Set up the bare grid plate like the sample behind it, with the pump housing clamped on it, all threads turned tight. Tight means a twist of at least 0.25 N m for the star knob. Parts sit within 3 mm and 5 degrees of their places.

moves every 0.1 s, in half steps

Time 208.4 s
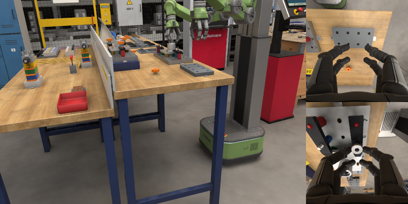C522 R536564696507597475596500527024t518481647i518520647m482513645r482488645e599528740 L560544574499600500528500404036t519526647i518474647m482474647r482526647e615507622

R504500503
R504504503
R503508501
R503508501
R503508501
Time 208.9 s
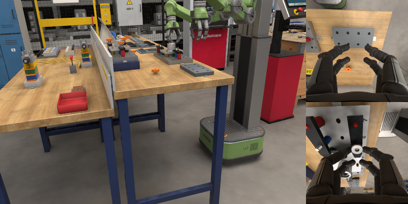C522 R536566695507597475596500527024t518481647i518520647m482513645r482488645e599529740 L560544574499600500528500404036t519526647i518474647m482474647r482526647e615507622

R502510504
R502512504t500504499i500495499
R502510504t500501500i500498500
R501508502t500499500i500501500
R501506502t500499500i500501500m500502500r500498500
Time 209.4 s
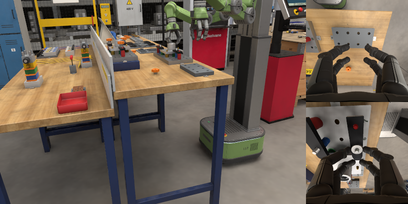C522 R536569695507597475596500527027t518479647i518522647m482513645r482488645e599530740 L560544574499600500528500404036t519526647i518474647m482474647r482526647e615507622

R501502502498498501500t500498499i500502499m500503500r500497500
Rt500498500i500502500m500503500r500497500
R504498503500500500500t500495500i500506500m500508501r500492501
Rm500510501r500489501
Ri500502500
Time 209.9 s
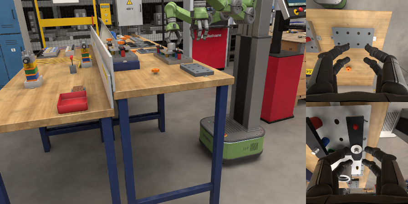C522 R536569696507597475596500528037t518474647i518527647m482522646r482478646e600531741 L560544574499600500528500404036t519526647i518474647m482474647r482526647e615507622

Rr500494501
Rm500503501
R501494502m500502500r500498500
R501474502m500501500
R501454502r500499500
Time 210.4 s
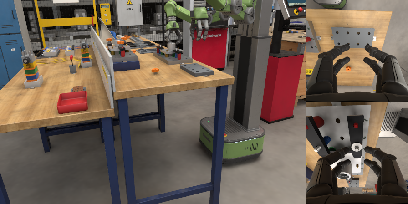C522 R536565695507597475596500528037t518474647i518526647m482526646r482474646e599529740 L560544574499600500528500404036t519526647i518474647m482474647r482526647e615507622

R502446504e489476497
R504450503e488482495
R501468502
hold
hold
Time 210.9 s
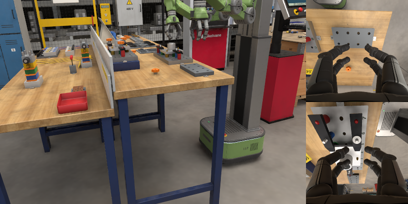C522 R536557695507597475596500528037t518474647i518526647m482526646r482474647e598525740 L560544574499600500528500404036t519526647i518474647m482474647r482526647e615507622

hold
R504500503
B501500500
B507503500
B518507501
B531512501
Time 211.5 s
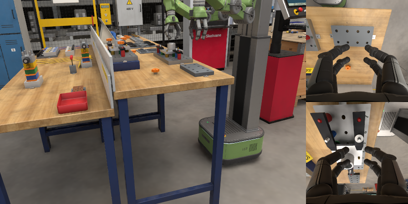C522 R533556693507596475596501528037t518474647i518526647m482526646r482474647e595525737 L557543572499600500528500404036t519526647i518474647m482474647r482526647e612507620

B540516501
B545518502
B544517502
B538515502
B529511501
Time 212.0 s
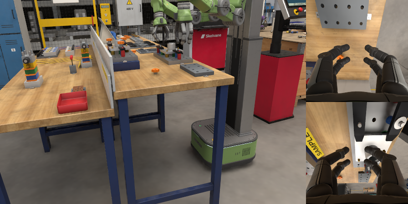C522 R512558676508597476596500529037t518474647i518526647m482526646r482474647e576525723 L536545555500600501528501404036t519526647i518474647m482474647r482526647e594507606

B517506500
hold
hold
hold
hold
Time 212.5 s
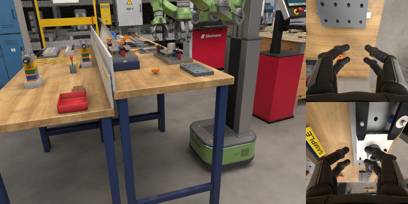C522 R512556677507597475596501529037t518474647i518526647m482526646r482474647e573525721 L536543555499600500528500404036t519526647i518474647m482474647r482526647e590507603

hold
hold
hold
hold
hold
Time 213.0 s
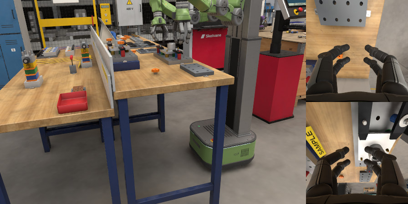C522 R511557675507597475596500529037t518474647i518526647m482526646r482474647e572525720 L535544554500600500528500404036t519526647i518474647m482474647r482526647e590507603

hold
R490504525502510499500
R477510548504524498500
R464516575506538499500
R455520597507548501500
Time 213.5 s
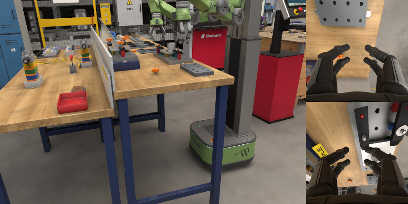C522 R505560687503597477600499508037t518474647i518526647m482526646r482474647e572527723 L535544554499600500528500404036t519526647i518474647m482474647r482526647e590507603

R451522610506552499500
R451522615506554499500
R451522615505556502500e483512529
R448522614505556502500
R449522616504556503500
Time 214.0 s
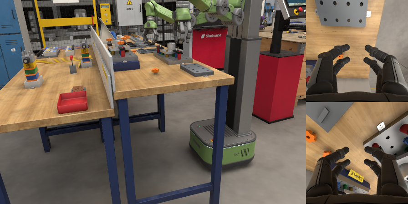C522 R491566717493598482591499459037t518474647i518526647m482526646r482474647e568531731 L535544554499600500528500404036t519526647i518474647m482474647r482526647e590507603

R449520616504554503500
R450520618502554504500
R450520618501556506500
R453522619499556507500
R455520618498556505500
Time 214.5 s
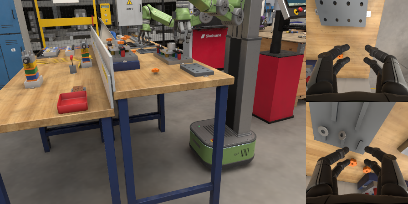C522 R477572749483598488559500419037t518474647i518526647m482526646r482474647e560536740 L535544554499600500528500404036t519526647i518474647m482474647r482526647e590507603

R454518616496554506500
R458518607497548508500
R471516575498534505500
R486512539500520504500
R493506517500510504500
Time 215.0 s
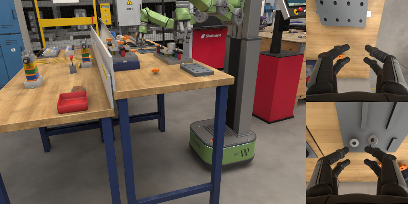C522 R468577769476597492530500405037t518474647i518526647m482526646r482474647e554537749 L535544555499600500528500404036t519526647i518474647m482474647r482526647e590507603

R498502510501506502500
R500500504
R501502502
hold
R501500502
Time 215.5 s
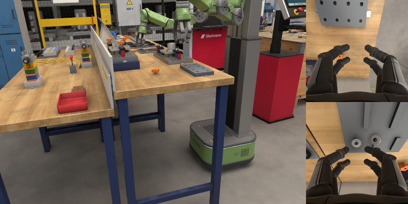C522 R468577770475597493528500404037t518474647i518526647m482526646r482474647e553537750 L535544554500600500528500404036t519526647i518474647m482474647r482526647e590507603

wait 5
R502498499
hold
hold
R503514501498502501500
R503528501
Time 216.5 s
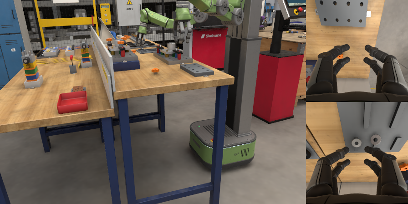C522 R468578770475597493528500404037t518474647i518526647m482526646r482474647e554537750 L535544554499600500528500404036t519526647i518474647m482474647r482526647e590507603

R503534501
R503528501
R502516499
hold
hold
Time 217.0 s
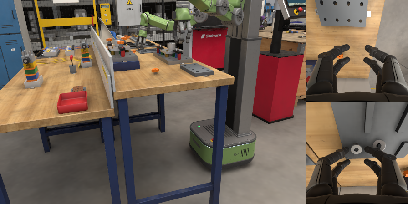C522 R468584770475597492528499404037t518474647i518526647m482526646r482474647e555540750 L535544554499600500528500404036t519526647i518474647m482474647r482526647e590507603

R503498501t500504500i500496500m500497500r500503500
R503500501t500509500i500491500m500492500r500508500
Rt500513500i500487500m500488500r500512500
Rt500506500i500492500m500489500r500512500
Rt500502498i500496498m500499499r500501499
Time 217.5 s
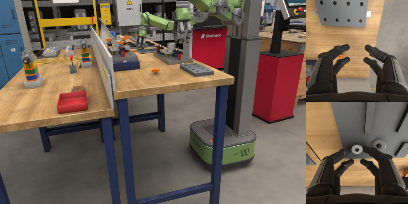C522 R468584770475597492528499404024t518481648i518521648m482515647r482485647e555540750 L535544554499600500528500404036t519526647i518474647m482474647r482526647e590507603

Rt500506497i500490496m500497498r500503498
Rt500508496i500488495m500496497r500504497
Rt500508497
Rt500510497i500488496m500496498r500504498
hold
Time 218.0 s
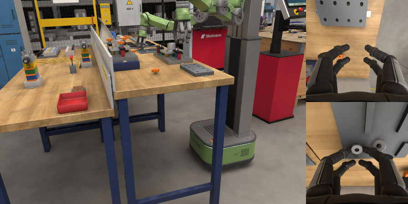C522 R468585770475597492528499404023t518481647i518520647m482511643r482489643e555540750 L535544554499600500528500404036t519526647i518474647m482474647r482526647e590507603

Rr500501500
hold
hold
R504476495
R509454487502496499500
R521450453504486498500
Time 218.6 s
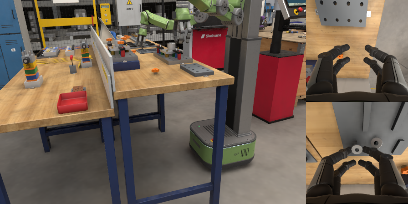C522 R468580769475597492529500404023t518481647i518520647m482510643r482490644e555539749 L535544554500600500528500404036t519526647i518474647m482474647r482526647e590507603

R534460417503474496500
R540472390503466496500
R540480376504462495500
R535486370504460494500
R531486367502460495500
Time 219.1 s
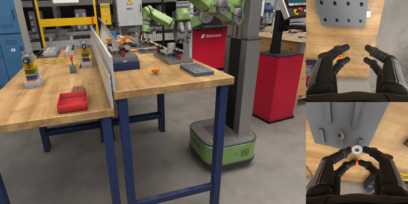C522 R478573741481598490556502417023t518481647i518520647m482510643r482490644e561539738 L535544554500600500528500404036t519526647i518474647m482474647r482526647e590507603

R529488368500460496500
R527486369500458496500e505482457
R527486369500458496500
R530486370501460497500
R535486370499460498500
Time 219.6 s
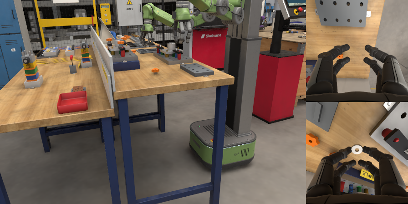C522 R485569706489598486582501443023t518481647i518520647m482510643r482490644e563536726 L535544554500600500528500404036t519526647i518474647m482474647r482526647e590507603

R538482373496460497500
R544484376496460497500
R552484381497460499500
R563484387496460500500
R573484393495460498500
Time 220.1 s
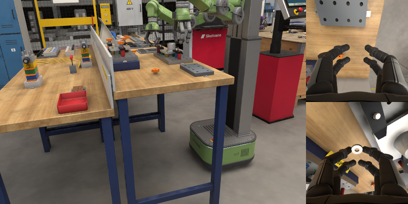C522 R498565672496598482597500477023t518481647i518520647m482510643r482490644e565533715 L535544554500600500528500404036t519526647i518474647m482474647r482526647e590507603

R585484403495462498500
R594484411495462498500
R605484424493460499500
R610484435493460499500
R609488449494464501500
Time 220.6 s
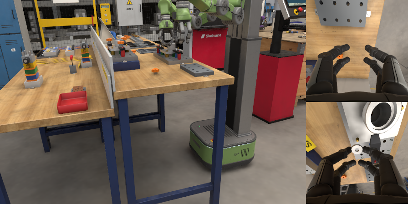C522 R524562649504597478599499513023t518481647i518520647m482510643r482490644e575533710 L535544554500600500528500404036t519526647i518474647m482474647r482526647e590507603

R595496462494470501500
R560508481495482498500
R522516495
R504516503499498498500
R499510503
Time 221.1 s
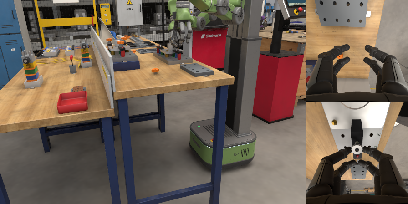C522 R538563643507597476596500528023t518481647i518520647m482510643r482490644e581536710 L535544554499600500528500404036t519526647i518474647m482474647r482526647e590507603

R500506504
R502504504
hold
hold
hold
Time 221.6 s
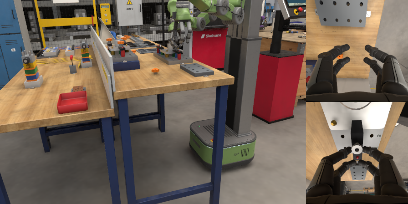C522 R538565643507597475596500528023t518481647i518520647m482510643r482490644e581536711 L535544554499600500528500404036t519526647i518474647m482474647r482526647e590507603

hold
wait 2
R501500506
hold
R502498504
hold
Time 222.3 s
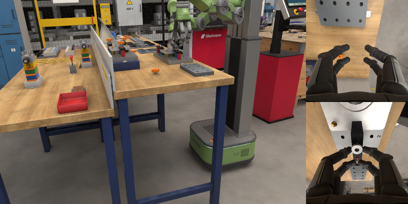C522 R538565644507597475596500528023t518481647i518520647m482510643r482490644e581536711 L535544554499600500528500404036t519526647i518474647m482474647r482526647e590507603

hold
hold
R502502504
R502506504
R502508504
R502508504
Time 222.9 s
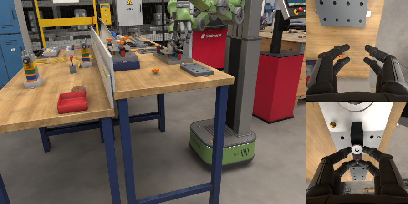C522 R538566644507597476596500528023t518481647i518520647m482510643r482490644e581537711 L535544554499600500528500404036t519526647i518474647m482474647r482526647e590507603

R502508504
R502508504t500506498i500490497
R501508502t500502499i500497499
R501506502t500499500i500501500m500501500r500499500
Rt500499500i500501500m500502500r500498500
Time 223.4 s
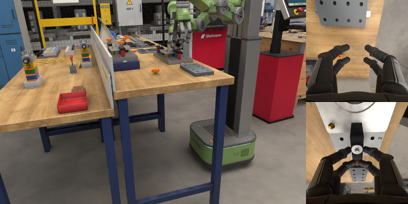C522 R538568644507597475596500528026t518480647i518521647m482510643r482490644e581538711 L535544554499600500528500404036t519526647i518474647m482474647r482526647e590507603

R502500504t500498500i500502500m500503500r500497500
Rt500498500i500502500m500503500r500497500
Rt500495500i500505500m500507501r500492501
Rt500495500m500510503r500489502
Rm500510503r500490503
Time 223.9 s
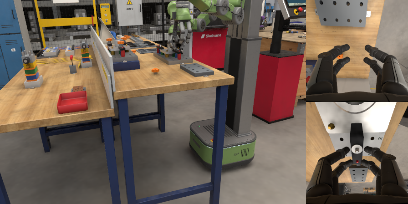C522 R538569644507597476596500528036t518474647i518526647m482519645r482480645e581539712 L535544554499600500528500404036t519526647i518474647m482474647r482526647e590507603

Ri500501499m500508502r500493502
Rm500505501r500496501
hold
R501486502r500498500
R501472502
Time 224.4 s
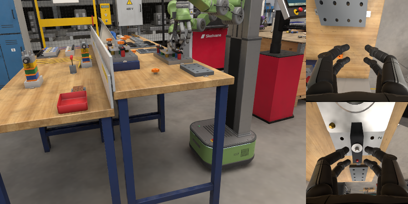C522 R538567644507597475596500528037t518474647i518527646m482526646r482474646e581538711 L535544554499600500528500404036t519526647i518474647m482474647r482526647e590507603

R502466504m500501500
R504470503
R501482502
R501494502
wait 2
Rt500498500i500502501m500503501r500498501
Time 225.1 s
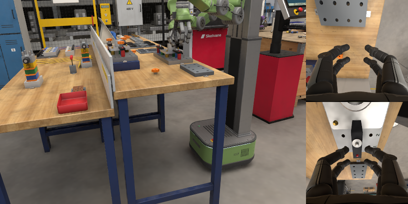C522 R538562644507597475596500528037t518474647i518527646m482526646r482474646e580535711 L535544554499600500528500404036t519526647i518474647m482474647r482526647e590507603

Rt500486503i500514503m500514503r500486503
Rt500472504i500530504m500530504r500469504
Rt500459499i500540500m500538500r500461500
Rt500470497i500533496m500533496r500467496
Rt500481496i500519496m500520496
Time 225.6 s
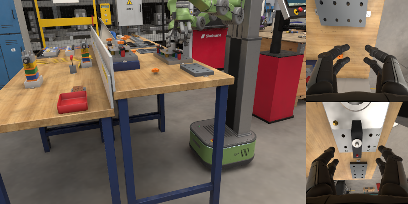C522 R538562644507597475596500528117t518433649i518566649m482565649r482435649e581535711 L535544554499600500528500404036t519526647i518474647m482474647r482526647e590507603

Rt500491498
hold
Rt500499500
R499488507t500510500i500494500m500494500r500506500
R493474513502502499500t500514500i500489500m500488500r500512500
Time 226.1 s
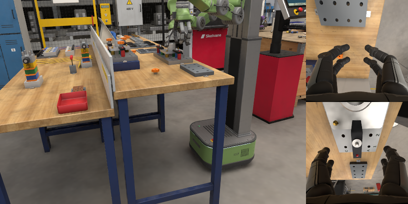C522 R538561644507597475596500528126t518427647i518572647m482572647r482428646e580534711 L535544554499600500528500404036t519526647i518474647m482474647r482526647e590507603

R473474534504506500500i500489500m500488500r500512500
R446488566506512499500t500508500i500490500m500489500r500512500
R429504590510516497500t500506500i500489500m500489500r500512500
R424510602512516496500t500505500i500489500m500489500r500512500
R424510606511516499500t500505499i500489499m500489499r500512499
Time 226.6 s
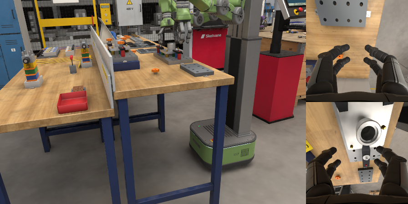C522 R523559662507598481598496517095t518443647i518554647m482553647r482449647e576528715 L535544554499600500528500404036t519526647i518474647m482474647r482526647e590507603

R429512606511518499500t500507500i500489498m500489497r500512494
R432512609513518498500t500508500i500489493m500488492r500512489
R428518622514518502500t500509500i500487491m500487486r500513486
R423522640515514503500t500509496i500490497m500488492r500511490
R428522649514508502500t500509493i500491505m500502505r500508495
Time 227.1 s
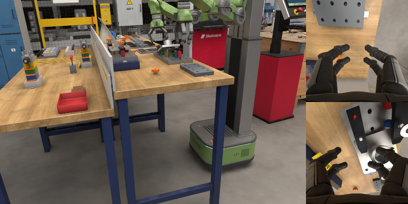C522 R505562688506599489600494498075t518456646i518546640m482534634r482469632e570525722 L536545552499600501529501404036t519526647i518474647m482474647r482526647e590507603

R438516633512510501500t500508490r500502498
R446512618512514501500t500511487r500503499e470488524
R454508609513516503500t500510491e471486526 Le498502496
R461508608515516503500t500508495e470492529
R463510616513516504500t500502502i500496500m500497499e467500533
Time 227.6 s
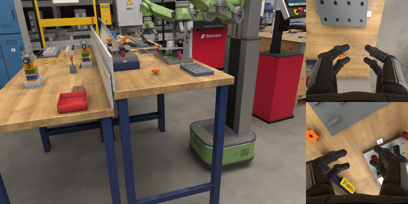C522 R490566722505600498598494483062t518471631i518549646m482541643r482474630e562522730 L535544554499600500528500404036t519526647i518474647m482474647r482526647e590507603

R462512623513516503500t500495506i500490500m500492498r500505498e465500533
R465512628511518503500t500494502i500495500m500496493r500500501
R467512629511518503500t500503497i500493493m500493489r500499501
R474522617511516503500t500506495i500490485m500492490
R481534595511514503500i500489486m500492494r500499500
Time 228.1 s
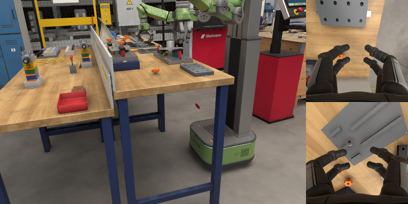C522 R481570755505600506595498468049t518472632i518537639m482531633r482475631e554522740 L535544555499600500528500404036t519526647i518474647m482474647r482526647e590507603

R489540562508510503500t500502499i500490491m500498498
R496536531t500496500i500497497m500498500
R500528509t500497500i500497499
R501518502t500501500i500497500
R501512502t500503500m500499500
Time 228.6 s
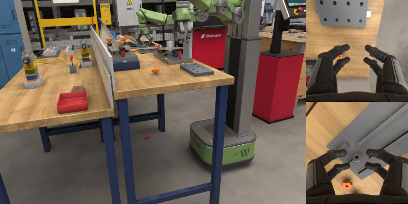C522 R479579764504599510593500464041t518471631i518528631m482527631r482474631e552526743 L535544554499600500528500404036t519526647i518474647m482474647r482526647e590507603

R501506502t500503500
R503502501
R502500499
hold
hold
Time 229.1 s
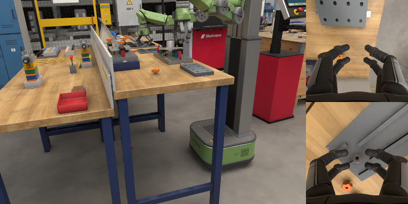C522 R479580764504599510593500464036t518474631i518526631m482526631r482474631e552527743 L535544554499600500528500404036t519526647i518474647m482474647r482526647e590507603

hold
hold
hold
R504498498
hold
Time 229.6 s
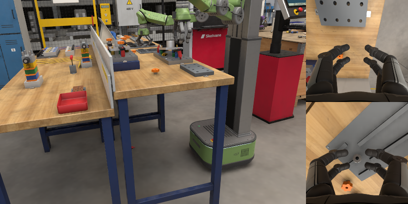C522 R479580764504599510593500464036t518474631i518526631m482526631r482474631e552527743 L535544554499600500528500404036t519526647i518474647m482474647r482526647e590507603

hold
hold
R503478501
R508460507
R532460528502498499500
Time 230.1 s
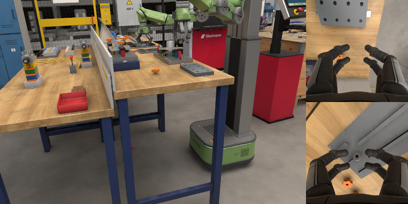C522 R480576764504599510593500464036t518474631i518526631m482526631r482474631e552525743 L535544554500600500528500404036t519526647i518474647m482474647r482526647e590507603

R559470553502494499500
R576478569502492499500
R585484578502490499500
R588488581504490498500
R587488581504490498500
